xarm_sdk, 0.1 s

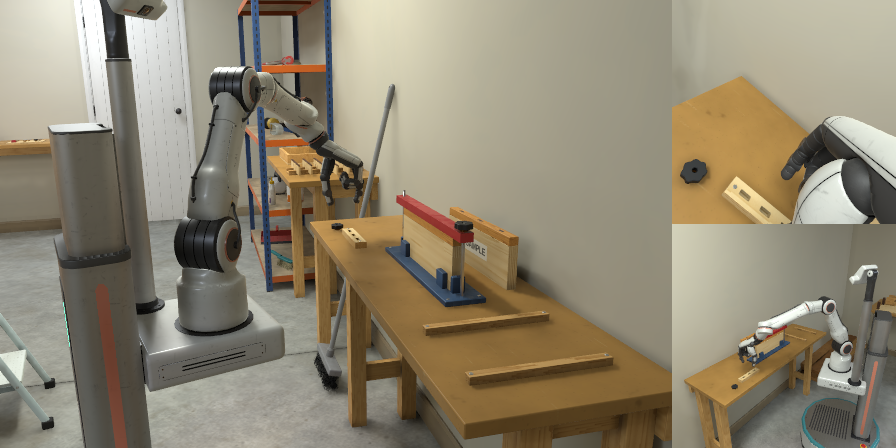R 603 392 134, 0 -1 -100, 98 -18 0, 41, tips 21 24 177, 21 110 178, 9 62 105, -14 57 94, -30 55 85. Base. Camera -255 -1187 511, 45 86 -25, 88 -47 -2
arm.set_servo_cartesian([603.2, 391.9, 134.2, -179.9, 0.8, 79.9])
arm.set_gripper_position(253)
arm.move_thumb(21.3, 24.0, 177.0)
arm.move_index(21.2, 109.8, 178.2)
arm.move_middle(8.9, 61.9, 105.4)
arm.move_ring(-14.1, 56.9, 93.5)
arm.move_little(-30.2, 55.2, 84.5)
base.move(0.0, 0.0, 0.0)

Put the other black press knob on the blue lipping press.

arm.set_servo_cartesian([614.6, 443.9, 117.9, -180.3, -0.1, 77.9])
arm.set_gripper_position(255)
arm.move_thumb(21.4, 23.7, 177.0)
arm.move_middle(8.8, 61.4, 105.4)
arm.move_ring(-14.2, 56.9, 93.4)
arm.move_little(-30.5, 55.4, 84.6)
base.move(0.1, -0.1, 0.0)
